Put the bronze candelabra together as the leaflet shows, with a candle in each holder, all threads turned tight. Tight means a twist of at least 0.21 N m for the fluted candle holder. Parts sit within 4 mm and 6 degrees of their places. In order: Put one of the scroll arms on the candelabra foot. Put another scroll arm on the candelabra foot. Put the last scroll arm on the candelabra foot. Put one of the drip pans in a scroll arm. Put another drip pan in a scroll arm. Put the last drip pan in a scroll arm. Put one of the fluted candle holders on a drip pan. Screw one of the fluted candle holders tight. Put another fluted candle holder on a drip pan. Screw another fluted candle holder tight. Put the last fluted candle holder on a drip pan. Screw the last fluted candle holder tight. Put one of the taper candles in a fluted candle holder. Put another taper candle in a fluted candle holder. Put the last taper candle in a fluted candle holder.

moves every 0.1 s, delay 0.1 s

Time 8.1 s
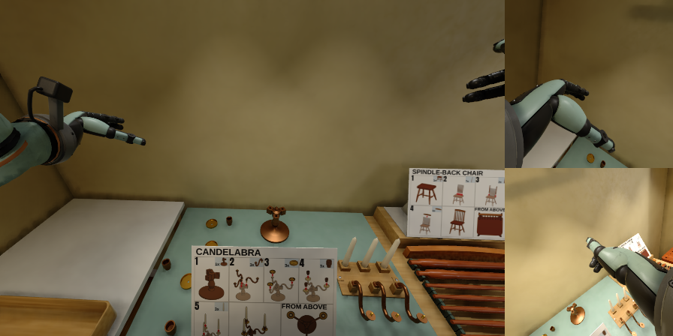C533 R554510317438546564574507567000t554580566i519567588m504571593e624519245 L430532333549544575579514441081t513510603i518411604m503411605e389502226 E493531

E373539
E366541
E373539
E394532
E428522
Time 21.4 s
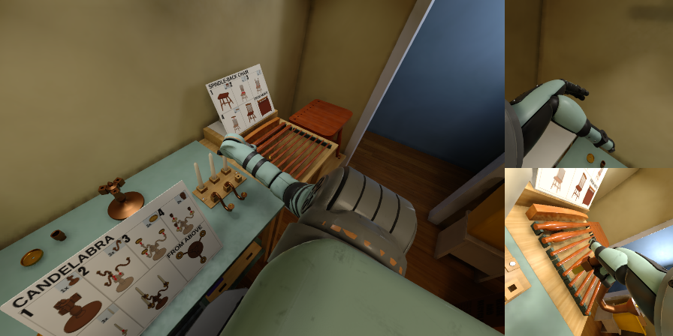C546 R508644406523597503541488591000t550582566i519538547m505538547e543608330 L375527251479544587598514517081t513510603i518411604m503411605e424497147 E446545

R540464521497483498500i500503499m500502497e544473513
R541465521497483497500e542471511
R541467521497483497500e538469508
R538470519498484497500e533470505
R534474517498485498500
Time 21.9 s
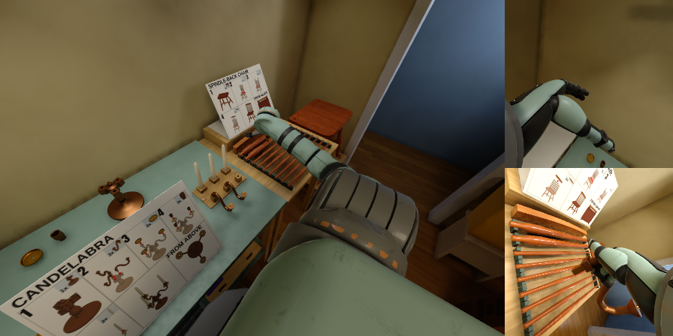C546 R530626418527596505508492599000t550582567i519538547m505538545e565592335 L374527252479544587598514517081t513510603i518411604m503411605e424497147 E446545

R530481514498487498500
R524486512499490498500
R514492507500494499500
R505495501
hold
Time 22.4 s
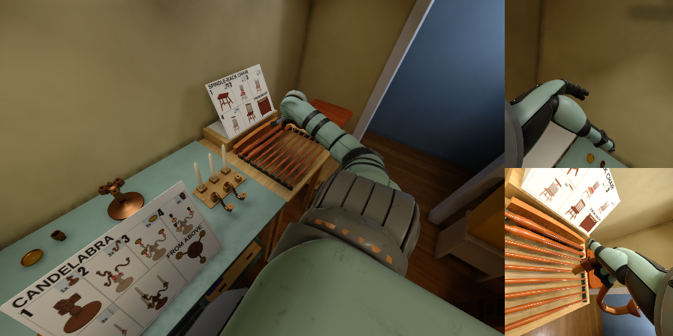C546 R543620425529595508489495599000t550582567i519538547m505538545e571585335 L374527252479544587598514517081t513510603i518411604m503411605e424497148 E446545

hold
R500498498500500499500
hold
B499499502
B496497510
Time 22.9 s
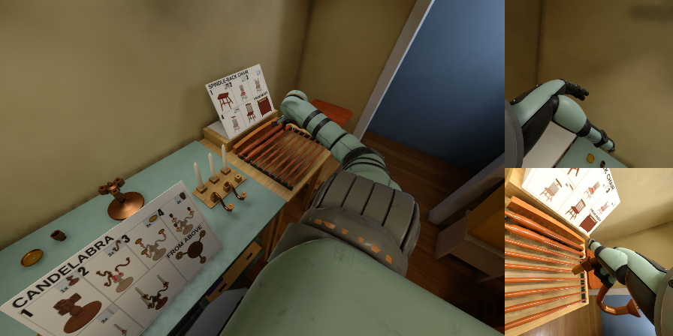C546 R543620425529595508489495599000t550582567i519538547m505538545e572585336 L374527252479544587598514517081t513510603i518411604m503411605e424497147 E446545

B492493521
B488489534
B484485545
B480481555
R502499500 B477478563
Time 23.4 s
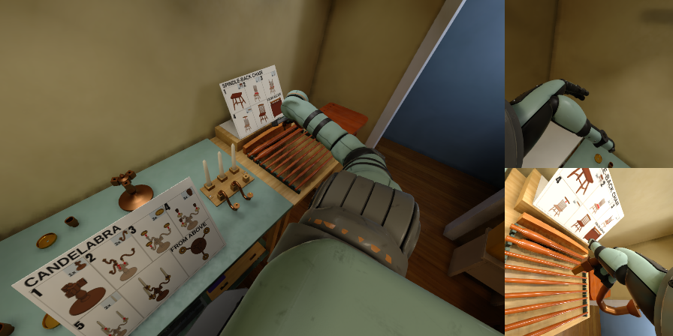C546 R543619425529595508489495599000t550582567i519538547m505538545e572585337 L375527251479544587598513517081t513510603i518411604m503411605e429497146 E446545

B476476569
B474475573
B474474574
B474474573
B475476570
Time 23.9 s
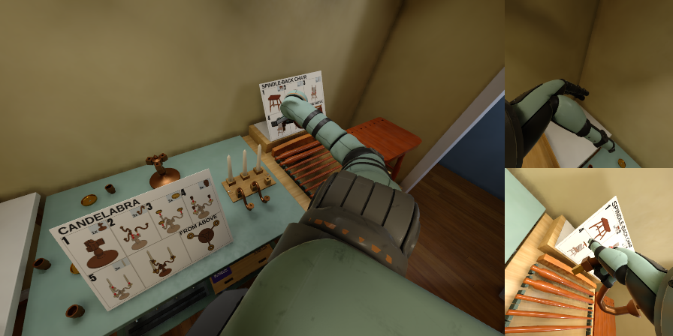C546 R543620426529595508489495599000t550582567i519538547m505538545e570585338 L374527252479544587598514517081t513510603i518411604m503411605e428497146 E446545

B477478565
B480480557
B483484547
B487488537
B491492525
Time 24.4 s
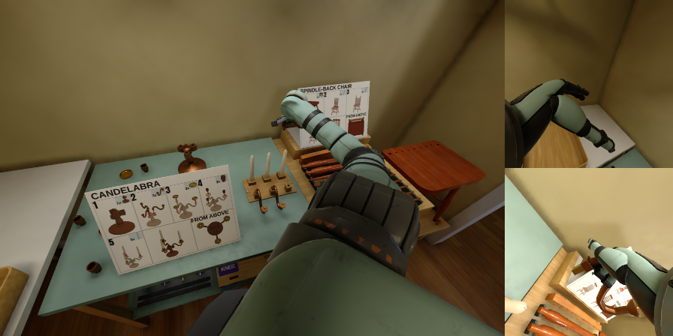C546 R542620425529595508489495599000t550582567i519538547m505538545e570585337 L374527251479544587598514517081t513510603i518411604m503411605e425497146 E446545

B496496512
B498497507
B496495513
B493490526
B490485538
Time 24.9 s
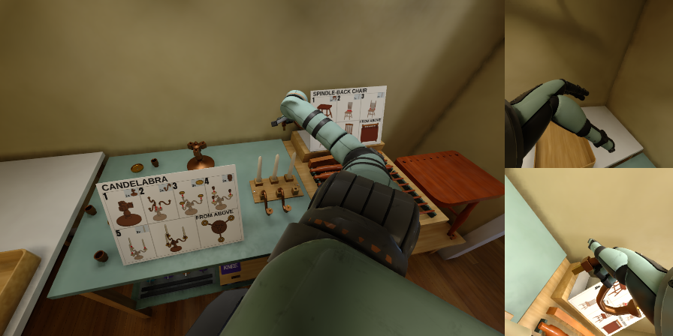C546 R543619425530595508489495599000t550582567i519538547m505538545e572585337 L374528252479544587598513517081t513510603i518411604m503411605e427497147 E446545

B487480549
B484476558
B482473566
B482472571
B482471574
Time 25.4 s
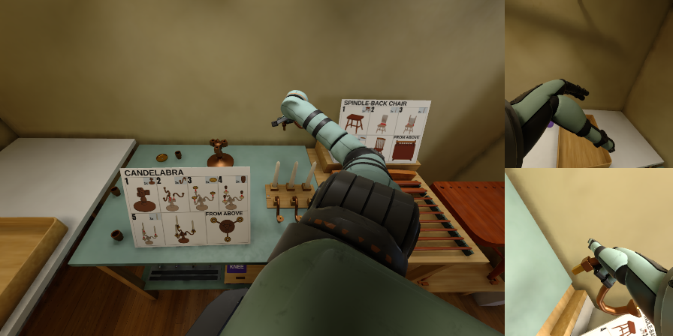C546 R543620425529595508489495599000t550582567i519538547m505538545e570585339 L374527252479544587598514517081t513510603i518411604m503411605e428497146 E446545

B481470574
B481470572
B482472568
B484475562
B486479554
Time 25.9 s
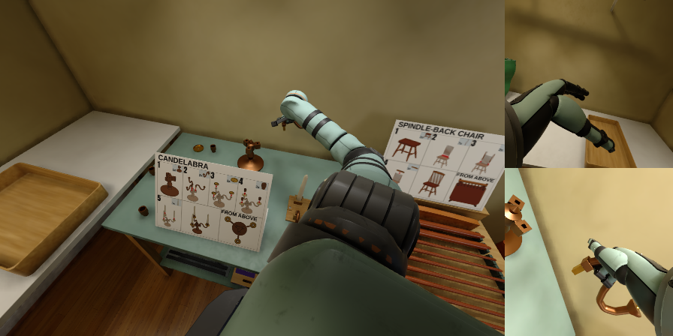C546 R542620425529595508489495599000t550582567i519538547m505538545e570585338 L374527252479544587598514517081t513510603i518411604m503411605e427497146 E446545

B488483544
B491488532
B495492519
hold
hold
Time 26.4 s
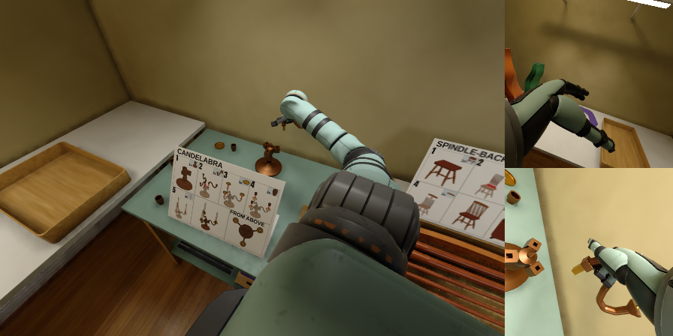C546 R542620425529595508489495599000t550582567i519538547m505538545e571585336 L374527251479544587598514517081t513510603i518411604m503411605e423497147 E446545

hold
hold
hold
hold
hold
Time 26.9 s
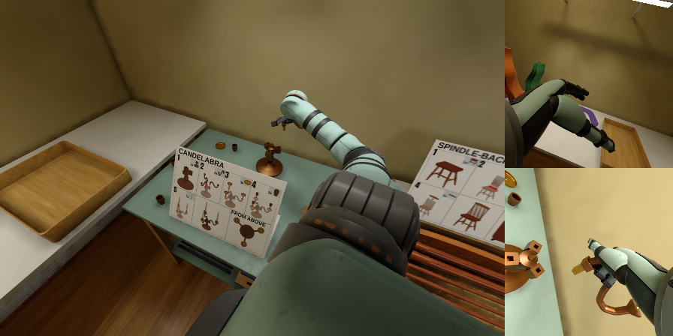C546 R543620425529595508489495599000t550582567i519538547m505538545e572585336 L374527252479544587598514517081t513510603i518411604m503411605e424497148 E446545

hold
hold
R499499498
R499513500
R499528502
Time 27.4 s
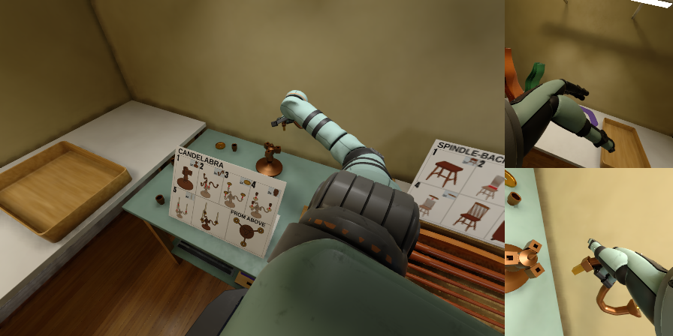C546 R543621425529595508489495599000t550582567i519538547m505538545e571586336 L374527251479544587598514517081t513510603i518411604m503411605e424497148 E446545

R499537503500499500500
R498540503
R499535501501499500500
R499527499
R499514498
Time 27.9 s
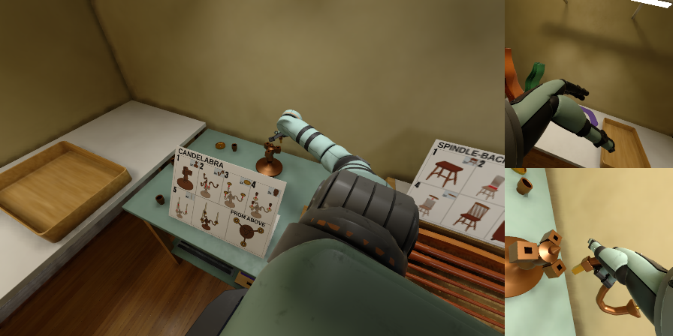C546 R542642427529595508488495599000t550582567i519538547m505538545e565593334 L374527252479544587598514517081t513510603i518411604m503411605e424497147 E446545

hold
hold
hold
hold
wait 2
R501495498
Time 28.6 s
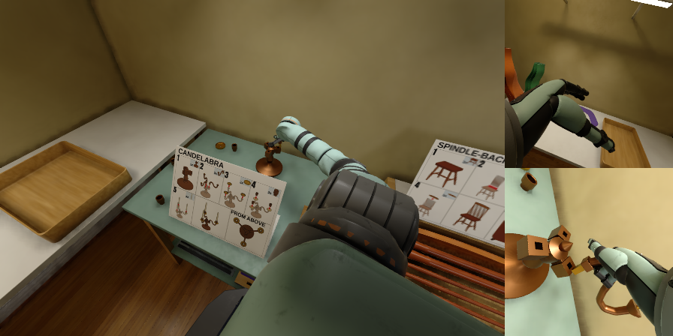C546 R542644427529595509488495599000t550582567i519538547m505538545e564593334 L374527252479544587598514517081t513510603i518411604m503411605e424497147 E446545

hold
hold
R499498499503500501500
R498499500505500502500
R498500500505500503500
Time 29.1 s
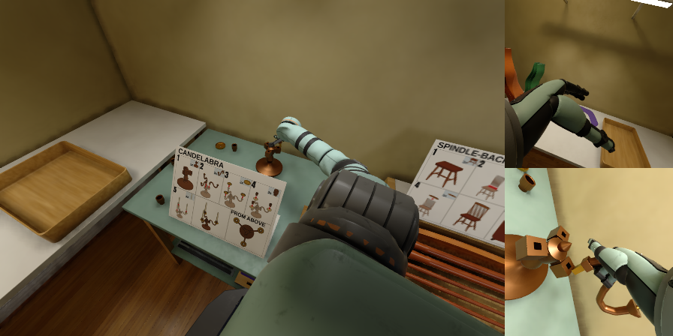C546 R542644427528595512488491599000t550582567i519538547m505538545e565594333 L374527252479544587598514517081t513510603i518411604m503411605e424497148 E446545

R498500500505501503500
R498499500505501503500
R499499500504500502500
R500499499503500501500
R500498499
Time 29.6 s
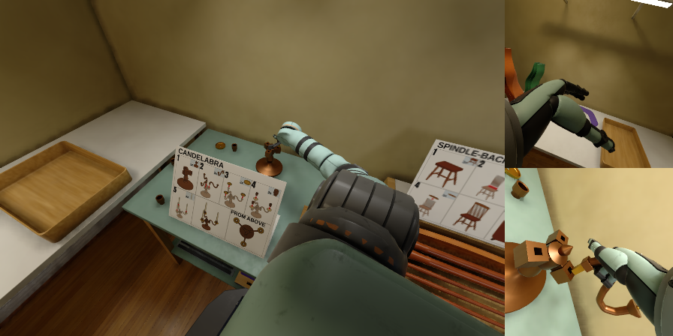C546 R541645428523595519490483598000t550582567i519538547m505538545e566596331 L374527252479544587598514517081t513510603i518411604m503411605e424497148 E446545

hold
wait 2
R500499499
R500500499499500500500
R500501499
R500500499
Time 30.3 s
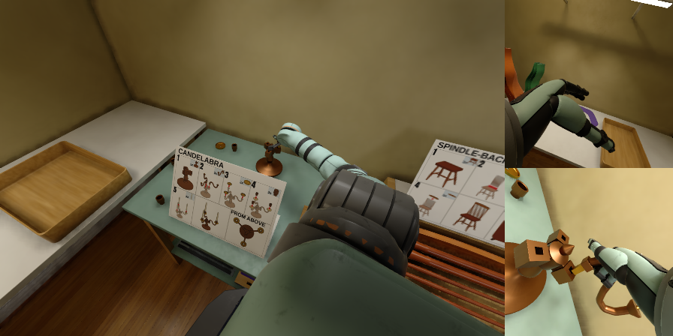C546 R541646429523595519490483598000t550582567i519538547m505538545e565596332 L374527252479544587598514517081t513510603i518411604m503411605e424497148 E446545

hold
R499498500
R499498501
R499497501
R498497500
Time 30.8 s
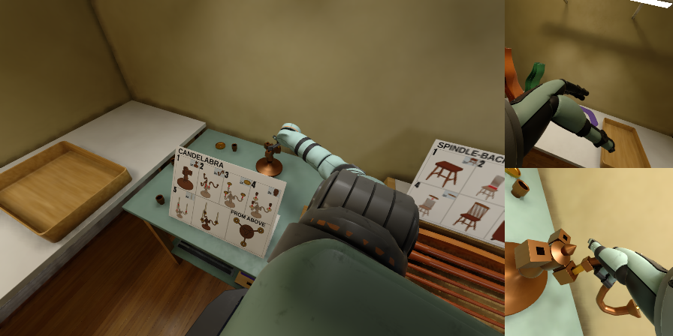C546 R540647429523596519490483598000t550582567i519538547m505538545e564596332 L374527252479544587598514517081t513510603i518411604m503411605e424497148 E446545

hold
R498498499501500499500
R498498499502500500500
R500499498503500502500
R501500497504500503500
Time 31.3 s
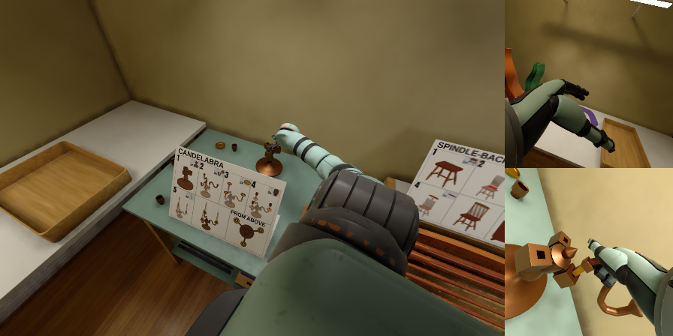C546 R539647430523595520490482598000t550582567i519538547m505538545e564597332 L374527252479544587598514517081t513510603i518411604m503411605e424497148 E446545

R501501497505500504500
R501503497505500504500
R501504498505500502500
R501505498504500501500
R500507499502500501500m500503499
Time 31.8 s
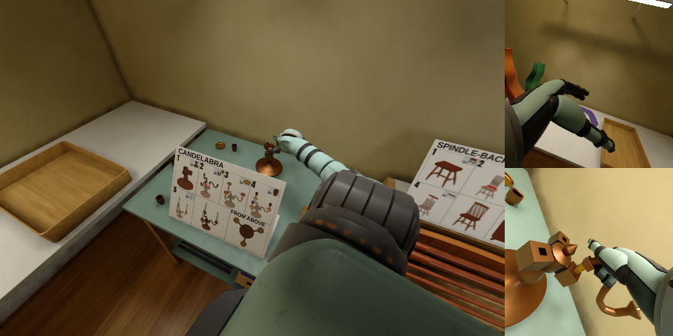C546 R540649429516594529491472596000t550582567i519538547m505538545e566600329 L374527252479544587598514517081t513510603i518411604m503411605e424497148 E446545

R500504500
R500502499500500501500
R500502498
R500502498500500501500
R500500499
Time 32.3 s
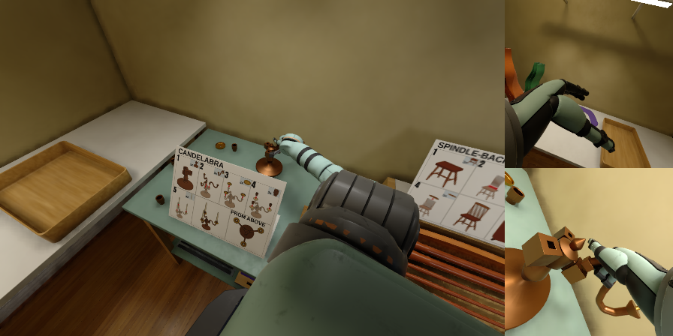C546 R540652429514595529492472596000t550582567i519538547m505538545e565601328 L374527252479544587598514517081t513510603i518411604m503411605e424497148 E446545

R500499499
hold
hold
Ri501500500m500500499
Rt501500500i499500516m500499517
Rt502499500i499514535m500512538
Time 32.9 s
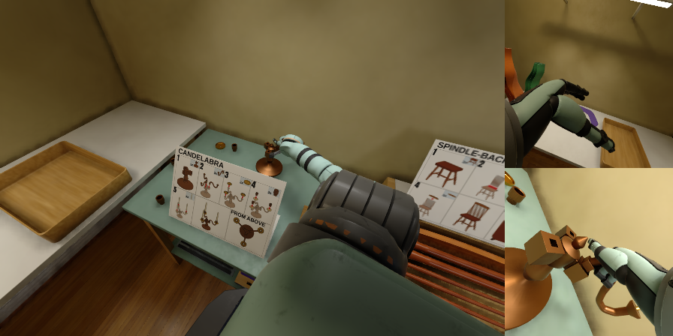C546 R540653429514595529492472596000t550582567i519537549m505536547e565601328 L374527252479544587598514517081t513510603i518411604m503411605e424497148 E446545

Rt504499500i500529538m499530545
Ri501528526m500532532
Ri501519510m500522513
Ri501509502m500512504
Rt500499500
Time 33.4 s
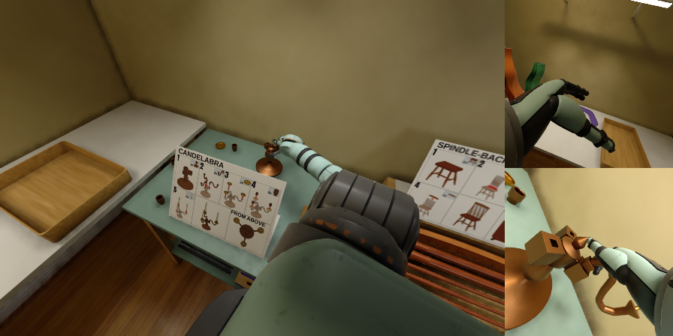C546 R540653429514595529492472596000t555581567i519565588m504567592e565601328 L374527252479544587598514517081t513510603i518411604m503411605e424497148 E446545

Ri500502500
hold
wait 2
Rt500501500
hold
R500498500
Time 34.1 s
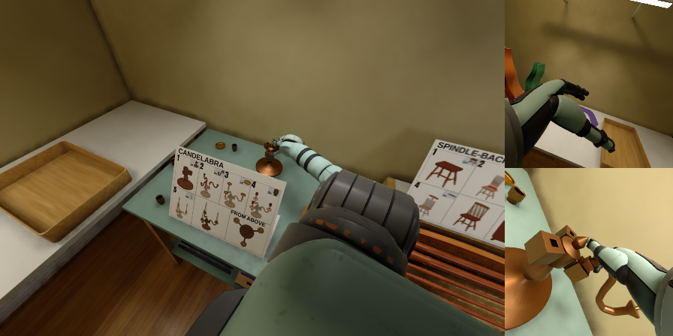C546 R540653429514595529492472596000t555580567i519567588m504570593e565601328 L374527252479544587598514517081t513510603i518411604m503411605e424497148 E446545

Rt499500500
R500497500
hold
R500498500
R500498500
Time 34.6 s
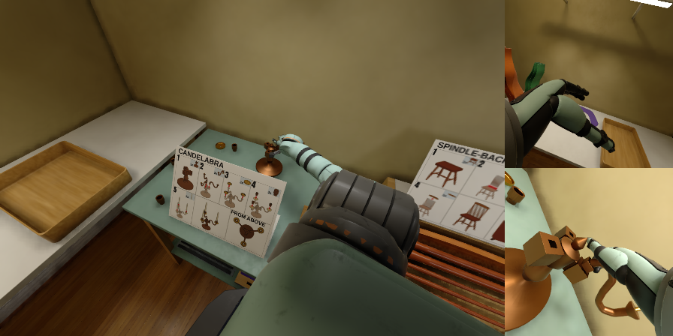C546 R540653430514595529492472596000t554580567i519567588m504570593e565601328 L374527252479544587598514517081t513510603i518411604m503411605e424497148 E446545

hold
R500497500
hold
hold
R500497500
hold
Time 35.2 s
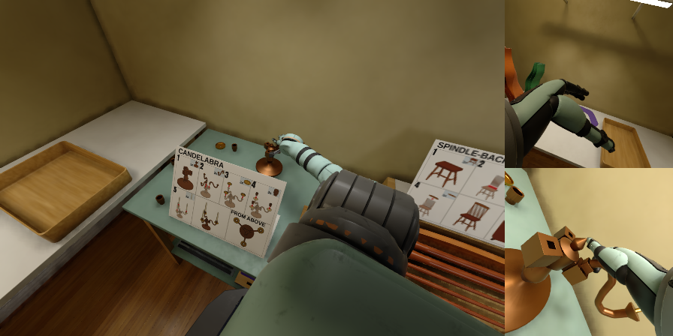C546 R540652430514595529492472596000t554580567i519567588m504570593e564600329 L374527252479544587598514517081t513510603i518411604m503411605e424497148 E446545

hold
hold
R500496500
R500494501
R500491501
R500489501
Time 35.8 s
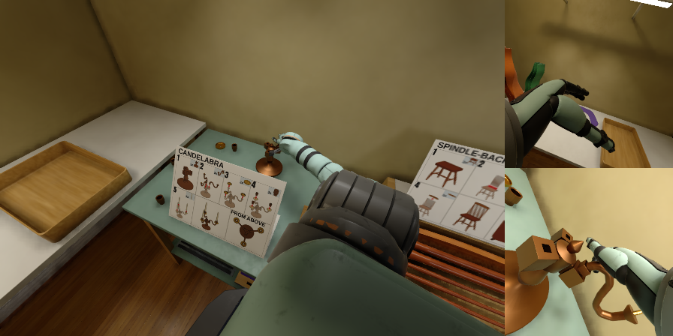C546 R540650431514595529492472596000t554580567i519567588m504570593e564599329 L374527252479544587598514517081t513510603i518411604m503411605e424497148 E446545

R500486501
R500482500
R500477499
R500472499
R502465496500499501500e517484501
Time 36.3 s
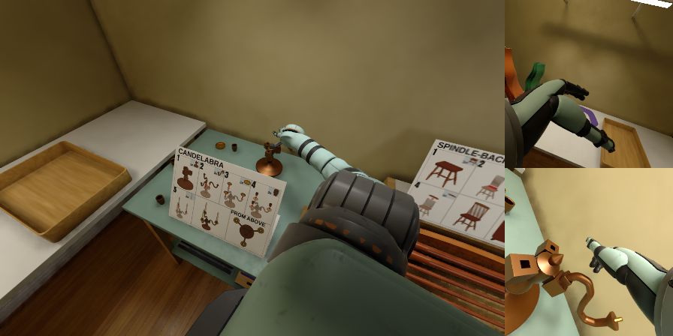C546 R540640431514595529492472596000t554580567i519567588m504570594e568596330 L374527252479544587598514517081t513510603i518411604m503411605e424497148 E446545

R503457491500497501500
R505450485499496501500
R507445481498495501500
R507444477498493501500
R507444475498492502500
